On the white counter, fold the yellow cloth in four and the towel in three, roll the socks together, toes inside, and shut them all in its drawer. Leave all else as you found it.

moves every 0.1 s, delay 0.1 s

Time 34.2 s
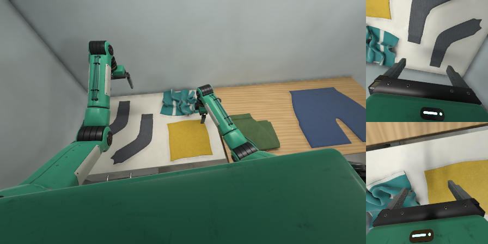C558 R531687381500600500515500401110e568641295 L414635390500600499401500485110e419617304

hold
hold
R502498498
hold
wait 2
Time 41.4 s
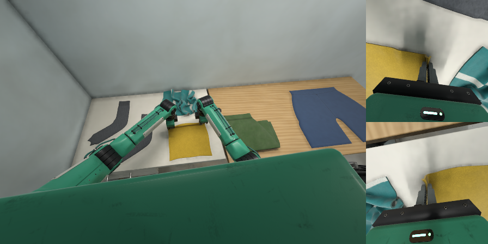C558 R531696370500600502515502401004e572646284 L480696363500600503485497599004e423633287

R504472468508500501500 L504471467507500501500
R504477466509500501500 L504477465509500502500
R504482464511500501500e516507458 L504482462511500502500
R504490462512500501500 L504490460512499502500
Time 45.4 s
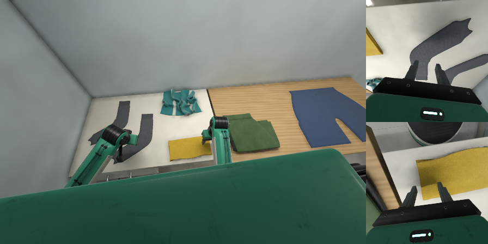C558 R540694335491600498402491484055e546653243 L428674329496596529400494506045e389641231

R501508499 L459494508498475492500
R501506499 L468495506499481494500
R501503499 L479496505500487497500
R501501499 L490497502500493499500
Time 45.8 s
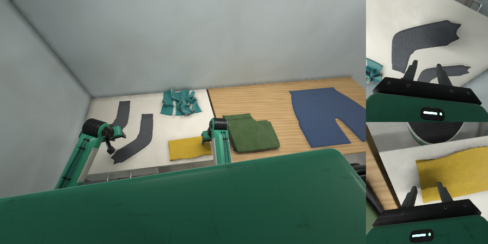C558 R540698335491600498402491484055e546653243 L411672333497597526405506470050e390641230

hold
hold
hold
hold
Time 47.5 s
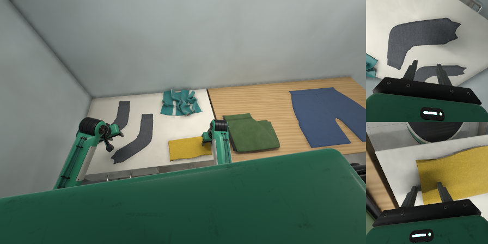C558 R540701335489599499402489484055e547653243 L408671334497597526407507464050e390641231

R495500499499500503481
R494500498499500503500
R494500498499500504490
R494501498499500506500
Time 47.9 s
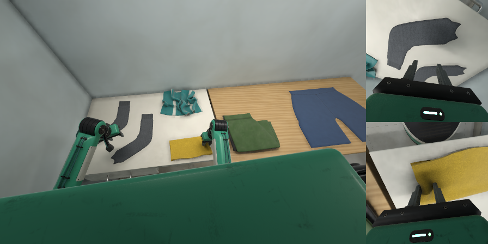C558 R538701335485599498402485484023e546653243 L408671334497597526407507464050e390641231

R495501498499500508490 L501499499
R495500498499500509500e503500502
R495500498499500507493
R498501499499500503493
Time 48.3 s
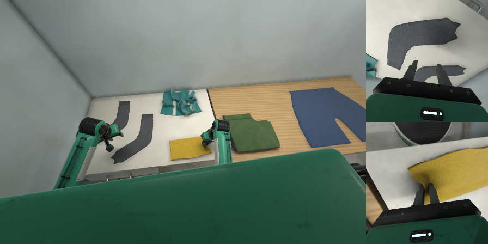C558 R535701334474596496405474484009e546653243 L408671334497597526407507464050e390641231

R499501499
R499501499
R499502499
hold
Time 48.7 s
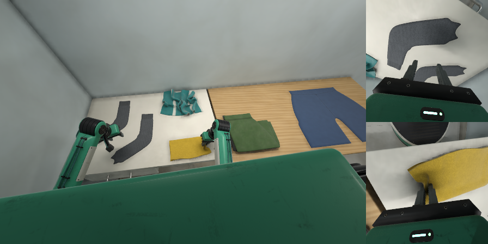C558 R535701334473596495405472484009e546653244 L408671334497597526407507464050e390641231

R500501499
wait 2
R497496498501501497500e508501497
R492490498503501492500e513502495
R488483497504500487500e504501495
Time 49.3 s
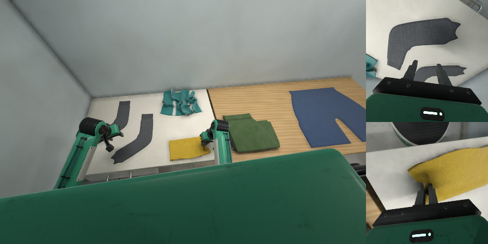C558 R533700334476597496404476485008e547653243 L408671334497597526407507464050e390641231

R483477496504500484500e493499497
R478474496505501484500e493499499
R475474495506501484500e502500503
R472476494507500486500e500500503
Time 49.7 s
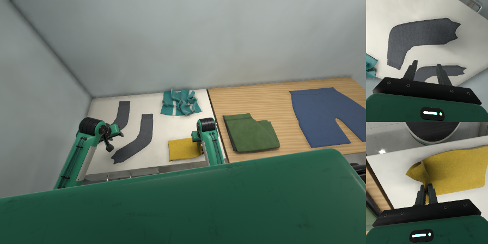C558 R525690333499600504401499485008e547653241 L408671334497597526407507464050e390641231

R470479494507500489500e496499505
R467485494507501490500e495500508
R464491494506501490500e493499511
R463499494505501490500e494499518
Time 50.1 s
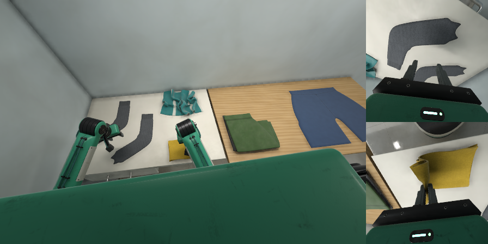C558 R511682330517597514403519487008e546652243 L408671334497597526407507464050e390641231

R465505493503501490500e497499524
R470512494502501491500e496499524
R475516495502501493500e495498522
R479519496501501495500e496498519
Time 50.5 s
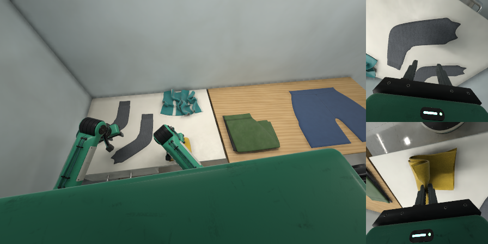C558 R496686328532593519407534490008e544652252 L408671334497597526407507464050e390641231

R483520496501501496497e496498519
R487517497500500497500e497498515
R492511498500500498513e497498511
R496503498e498498506 L501499499
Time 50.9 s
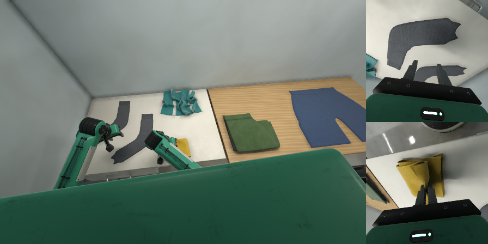C558 R489694327538590519409540491012e542651260 L409671333497597526407507464050e391641231

R499498498500500500518e498499503
R499496499e500500504
R499495499e501500507
R497492499500500502500e500499505
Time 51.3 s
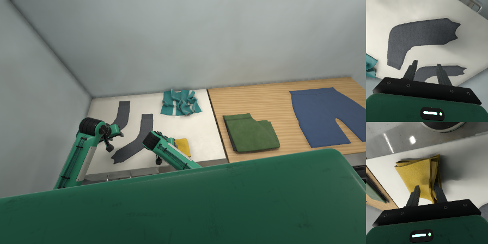C558 R487693327539590519409541491038e542651262 L408671333497597526407507464050e390641231

R493487499500500503500e497498504
R486477500499500506500e497497512
R478471503499500509506e498495524
R474476517499502512500e498491536
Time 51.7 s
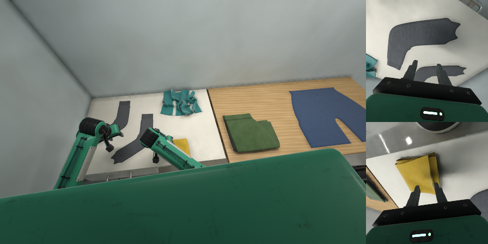C558 R482686327532593519407534491038e542650265 L408671334497597526407507464050e390641231

R473484532500504514506e496488543
R472490541500506515500e495485543
R472494543500507515503e491484537
R473495543501507514500e488484530
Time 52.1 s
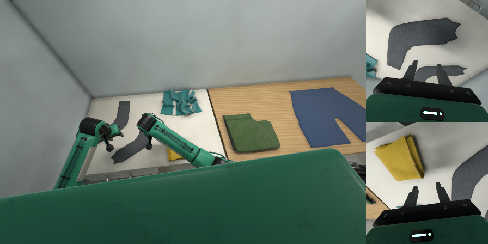C558 R470680341514597517401515497050e540645281 L408671333497597526407507464050e390641231

R477496539501506513500e492484529
R483496529501505510500e495487523
R490498519501503507500
R495499509
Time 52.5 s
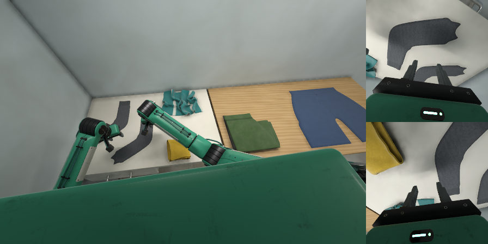C558 R461678356500598517400499506050e537639293 L409671333497597526407507464050e391641230

hold
hold
hold
hold
hold
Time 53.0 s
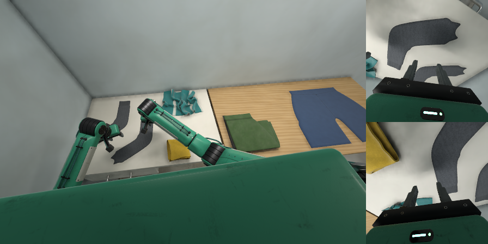C558 R460678357498598518400497506050e536638294 L409671333497597526407507464050e391641230

B503499500
B512496500
B525493500
L502500503499500500500 B536490500
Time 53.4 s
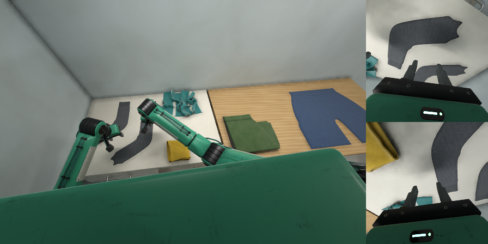C558 R460678358498598518400497506050e536638295 L409671334497596526407507464050e391641231

B545488500
B550486501
B550486501
B546487501
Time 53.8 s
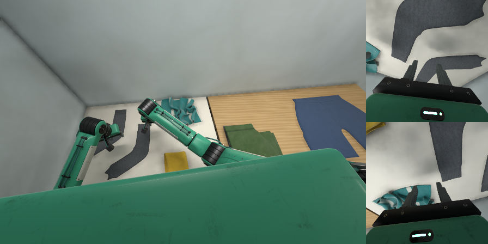C558 R460679357498598518400497506050e536638291 L409671333497597525407506464050e390641228

B539489500
B529492500
B517496500
hold
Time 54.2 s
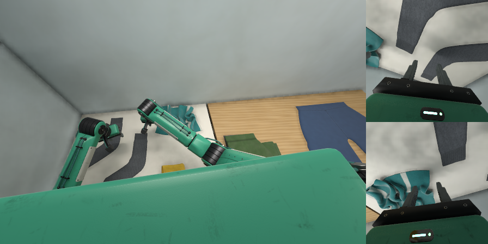C558 R460679356498598518400497506050e536638291 L408671332497597525407506464050e390641228

hold
hold
hold
hold
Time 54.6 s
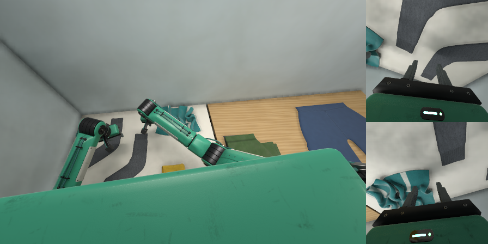C558 R460678357498598518400497506050e536638295 L409671333497597526407507464050e391641231

hold
hold
hold
hold
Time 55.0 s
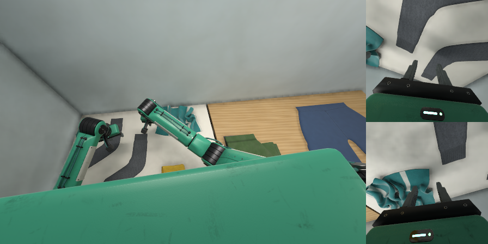C558 R460678357498598518400497506050e536638294 L409671333497597525407507464050e391641231

hold
R501505503497503500500
R500512506494506500500
R499520508491508500500e486488512
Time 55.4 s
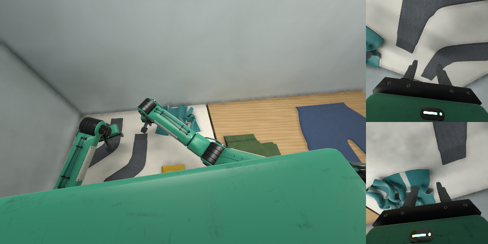C558 R460680358499599515400498509050e535638294 L408671333497597525407507464050e390641231

R498527510489508500500e488484519
R499530508491507500500e489485517
R501529505495505500500e490489510
R501522502498503501500e495492507
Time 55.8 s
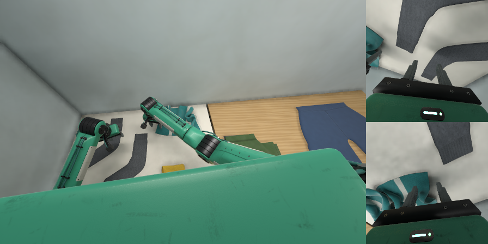C558 R459693362501600501402500520050e530632300 L409671333497597525407507464050e391641231

R501516499e500494508
R501508499e501496506
hold
R501499499
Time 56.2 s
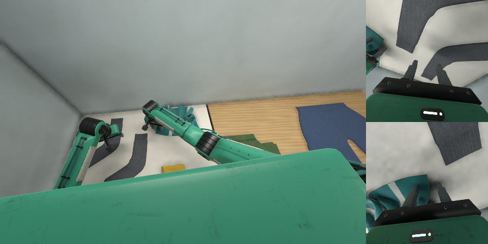C558 R459699362500600500402500522050e529630303 L409671333497597525407507464050e390641231

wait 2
R500502498
R500505496
R500505496
R500503498
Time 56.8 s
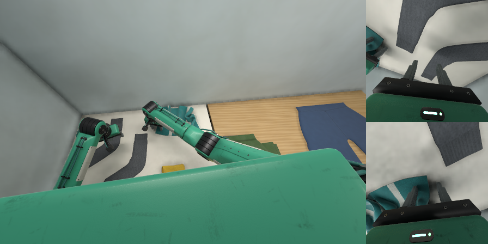C558 R459700362500600500402500522050e529630302 L409671333497597525407507464050e391641231

R501502500
R501503500500499500490
R503502499
R506502498500500500483
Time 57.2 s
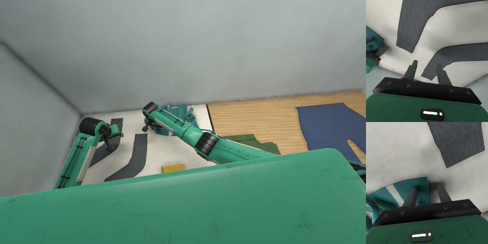C558 R458701362500600500402500521047e528630302 L409671333497597525407507464050e390641231

R508502498
R508502498500500501490
R508502498
R508502498500500500490
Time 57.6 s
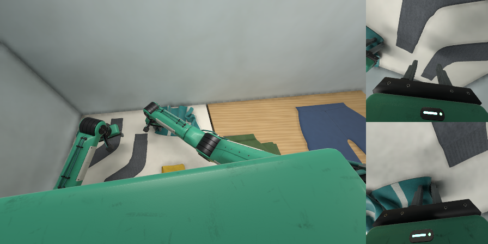C558 R460701361500600500402500521020e531631302 L409671333497597525407507464050e391641231

R508502498
R508503497500500500495
R508503497500500500495
R508503498
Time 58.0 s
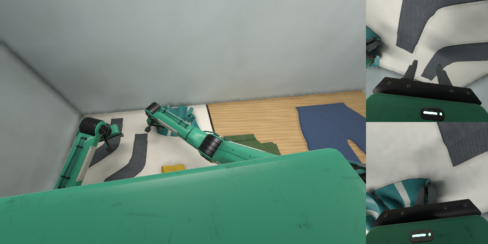C558 R462701361500600500402500521005e533633301 L409671333497597525407507464050e391641231

hold
R505503499
hold
hold
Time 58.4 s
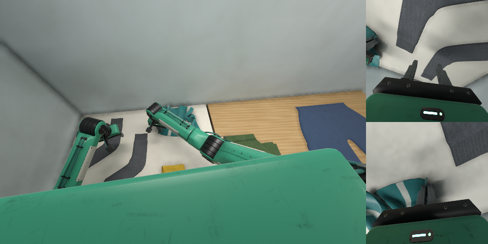C558 R464701361500600500402500521004e535634301 L409671333497597525407507464050e391641231

hold
R504498495501500500500 L505499503
R505493491503500500500 L509500509
R505485485506500500500 L515500517
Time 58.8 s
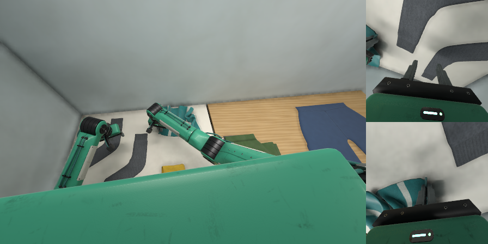C558 R465701359500600501402499521004e536634300 L410671334497597525407507464050e391642231

R505479479509499500500 L521501523500499500500
R507482476511496500500 L526503529498497500500
R509488476512493499500 L529504533497496499500
R510493477512490498500 L531505535497496498500
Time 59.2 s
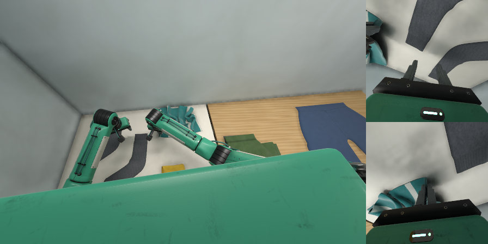C558 R467693351499599515402497517004e544641293 L419673346497597523408506461050e398644243

R511495477512489498500 L531506535497495499500
R511496477512489498500 L531506535497495499500
R510496477512490498500 L530505534497495499500
R509496479512490499500e525504493 L529505532497495499500
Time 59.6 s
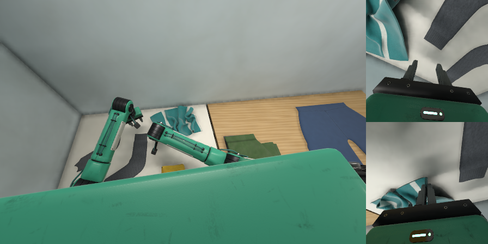C558 R471691341498594533400498500004e555646286 L432676361498598518411506454050e410644261

R508496481510491499500 L526504529498495499500
R507497486507493499500 L519503521499497499500
R504498491505496499500 L511501512499498499500
R501499495 L505500505
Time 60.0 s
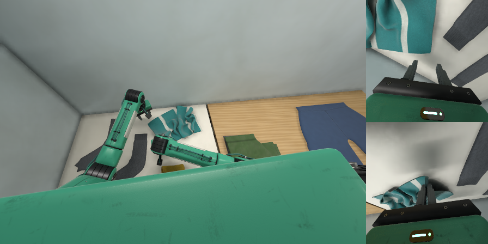C558 R473690334495589545401500488004e564648282 L441678373498599514414505449050e420641274

hold
R500499499
hold
hold
hold
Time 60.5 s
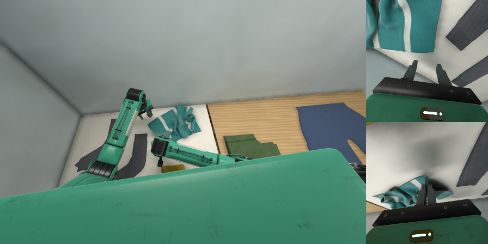C558 R474690333495589546401501488004e565648282 L442678374498599514415506448050e421640276

L500499499
L499499499
hold
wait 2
L502505496498499500500
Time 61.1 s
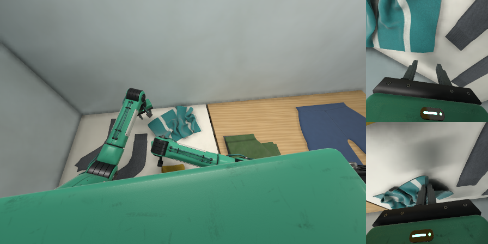C558 R474690333495589546401501488004e565648282 L442678374498599514415506448050e421640276

L503512492496497499495
L504523488494495499500
L505531485493493499497
L504533486493494499500
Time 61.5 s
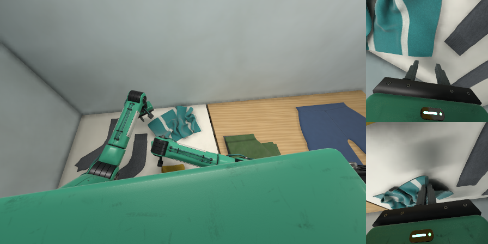C558 R474690333495589546401501488004e565648282 L443684371499600508417504444045e423641276

L503530490495496499500
L502523494
L501515497499499500500
L501507498
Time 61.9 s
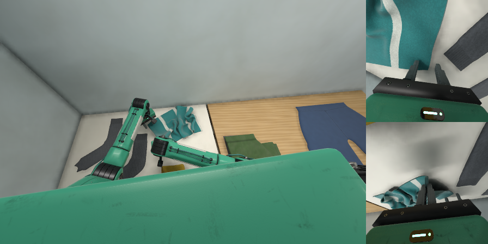C558 R474690333495589546401501488004e565648282 L444697367500600500421500439044e426642274

hold
hold
L500499499
hold
L497502500
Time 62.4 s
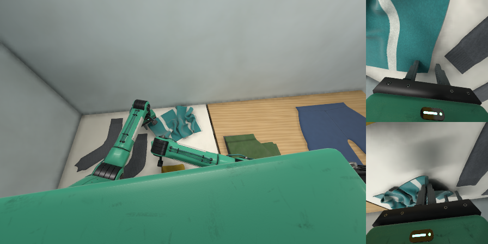C558 R474690333495589546401501488004e565648282 L444699367500600500421500438044e427642274

L495504500
L497504500501500500500
L499503500
L500502499
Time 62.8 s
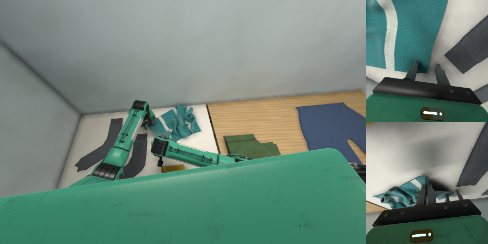C558 R474690333495589546401501488004e565648282 L443701367500600500421500438044e426642274

L500502499500500500489
L502502501
L504502502499500501481
L505502502
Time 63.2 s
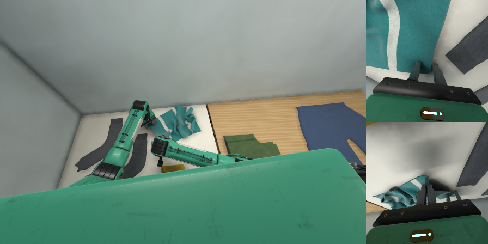C558 R474690333495589546401501488004e565648282 L443701368501600501421501439023e426642275

L505502502500500500490
L506502503500500500500
L505502502500500500494
L506502502500500500494
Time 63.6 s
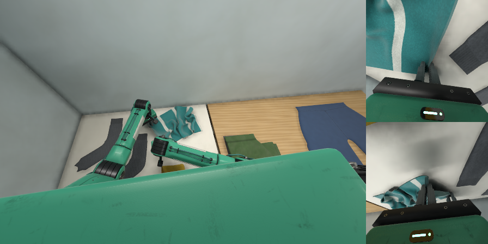C558 R474690333495589546401501488004e565648282 L445701370500600501421501438005e428641277

L505502502
L504502501
hold
L502502499500500500490
